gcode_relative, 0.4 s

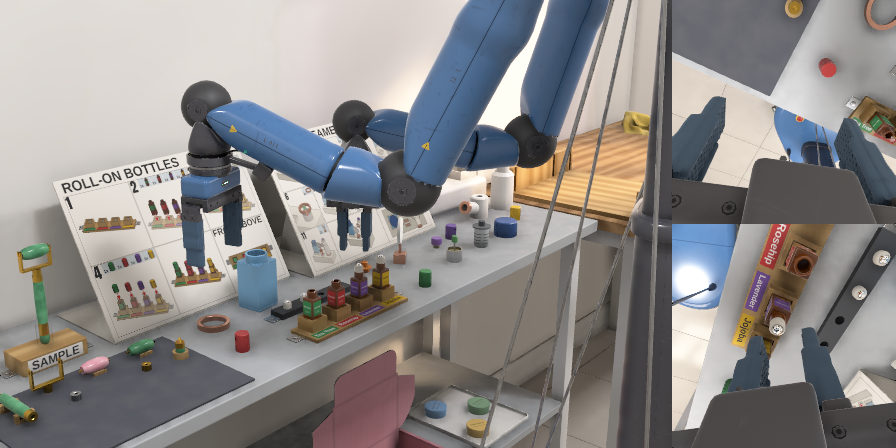R 425 6 133, 0 0 -100, 95 30 0, 30. L 522 309 207, 0 0 -100, 0 -100 0, 94. Base. Camera -252 1427 681, 43 -85 -31, -90 -45 -1

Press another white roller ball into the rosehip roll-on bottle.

T1 G91 G1 X50.4 Y13.0 Z-8.2 A0.1 B-0.1 C30.5 S30.4
